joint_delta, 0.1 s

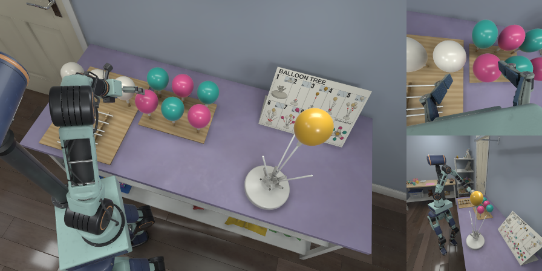R joints -57 22 29 118 -72 37 68, 221 513 218, 47 36 -80, 86 -37 34, 124. Torso joints 377. Base. Camera 244 -297 1225, 19 45 -87, 95 -31 5

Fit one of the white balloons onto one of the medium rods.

R430529470523314493664500
